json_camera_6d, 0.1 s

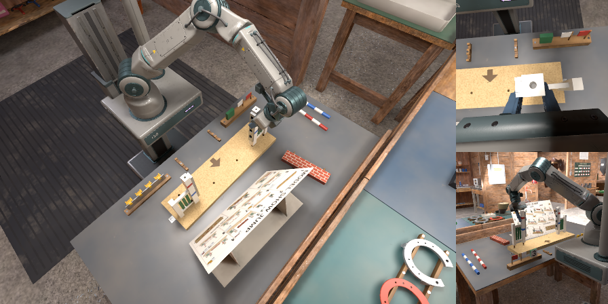R 102 -111 887, -34 14 93, 68 -65 35, 31. Base. Camera 1686, -3 -49 -87
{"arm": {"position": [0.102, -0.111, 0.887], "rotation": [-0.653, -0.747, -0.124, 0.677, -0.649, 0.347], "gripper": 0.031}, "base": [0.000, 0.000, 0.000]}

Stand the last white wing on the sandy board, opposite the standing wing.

{"arm": {"position": [0.103, -0.107, 0.895], "rotation": [-0.653, -0.747, -0.125, 0.677, -0.650, 0.346], "gripper": 0.000}, "base": [0.000, 0.000, 0.000]}
